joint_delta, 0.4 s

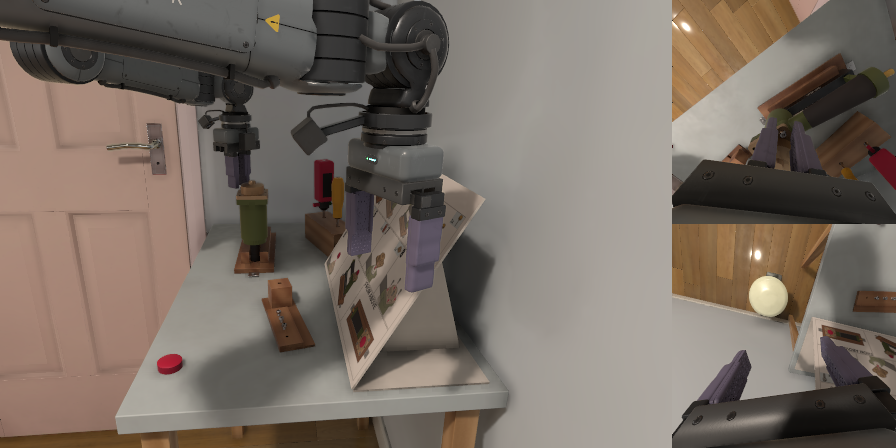R joints -31 2 -3 120 6 -89 -2, 253 -240 239, 0 0 -100, 0 100 0, 94. L joints -14 -6 33 102 -34 -86 -67, 296 380 196, 0 0 -100, 93 37 0, 21. Torso joints 731. Base. Camera -11 -576 414, 49 82 -31, 86 -51 2

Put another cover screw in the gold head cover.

R499500500500500500500500 L489448495593515433544500 B500500500
